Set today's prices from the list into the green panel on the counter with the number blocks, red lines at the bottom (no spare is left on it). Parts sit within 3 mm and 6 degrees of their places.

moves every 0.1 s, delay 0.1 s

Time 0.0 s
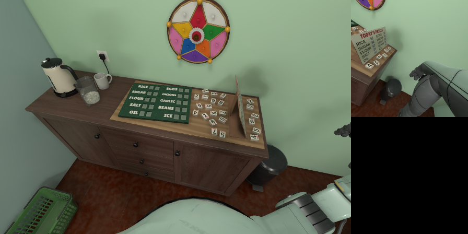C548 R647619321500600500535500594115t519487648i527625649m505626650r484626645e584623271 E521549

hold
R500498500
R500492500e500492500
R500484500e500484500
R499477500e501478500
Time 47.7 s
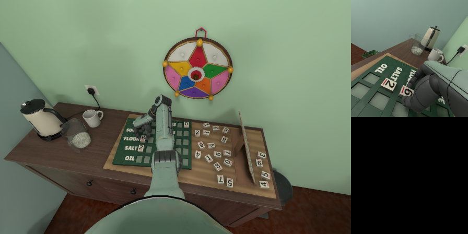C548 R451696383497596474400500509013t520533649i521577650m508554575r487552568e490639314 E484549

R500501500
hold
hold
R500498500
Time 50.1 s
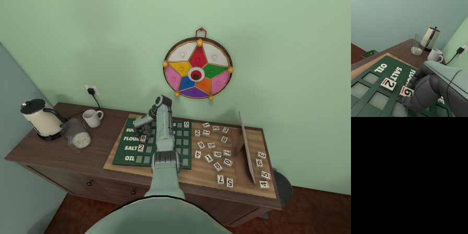C548 R451696383497597475400499509016t520532649i521578651m508554575r487552568e490639314 E484549

hold
Rt500495500i499505500m500500501r500500501
Rt500496500m500499506r500498505
Rt500497500m500499507r500499506
Rt500501500m500500507r500499506
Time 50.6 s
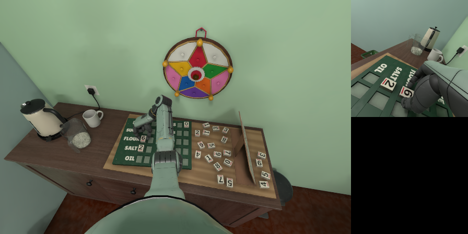C548 R451696383497597475400499509021t519528649i520582651m508554577r487552569e490639314 E484549

Rt500501500m500500503r500499506
Rm500500503r500498505
R500496500m500500503r500498504
R500491500
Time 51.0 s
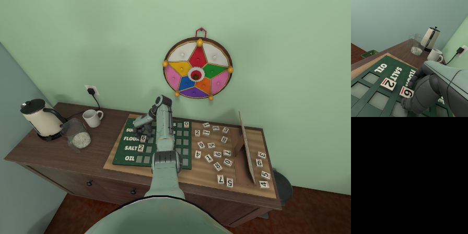C548 R451696383497597475400499509021t519528649i520584651m508553583r487550577e490639314 E484549

R502487500m500500503r500499502
R505485499500502500500r500500501
R513484497500507500500m500500503
R524485495500513500500
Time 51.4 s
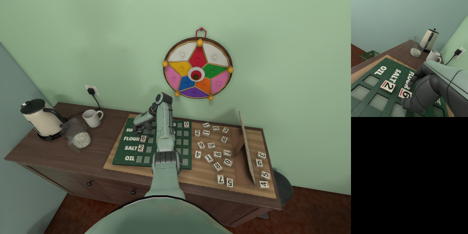C548 R452691383496597475401499510021t519528649i520584651m508553587r487548580e491640313 E484549

R536486494500519500500
R546487493500523500500
R552487491500527499500
R558485490500531499500
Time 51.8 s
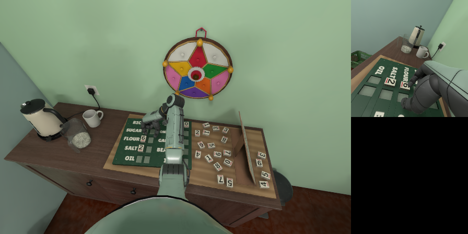C548 R466684381490597478407499536021t519528649i520584651m508553589r487548580e499648303 E484549

R562483489501533499500
R563482489501534499500
R562481489500533498500
R562480489500533498500
